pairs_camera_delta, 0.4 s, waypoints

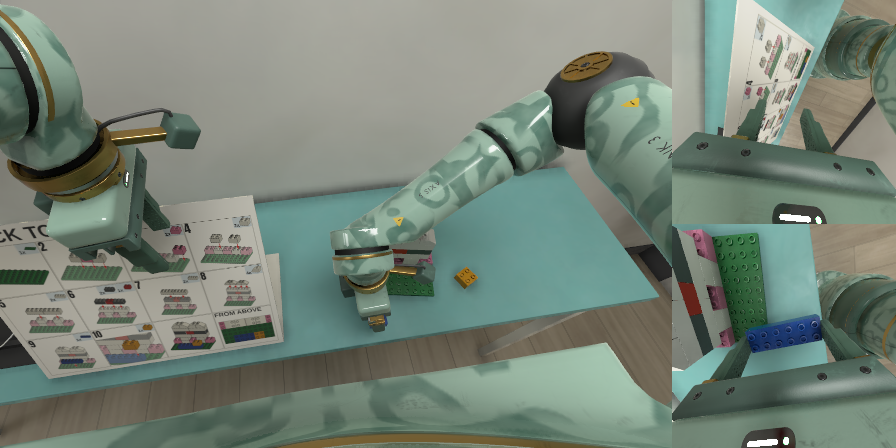R 68 139 574, 17 51 84, 13 84 -53, 94. L -211 21 363, 0 53 85, 26 82 -51, 48. Base. Head -9 57. Camera 621, 0 -54 -84

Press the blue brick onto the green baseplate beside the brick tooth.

R: position x=+24 y=-9 z=+11 rotation rx=-0.1 ry=-17.9 rz=-27.8 grip=-10 | L: position x=+0 y=+0 z=+0 | base forward=+0 left=+0 turn_left=+0.0
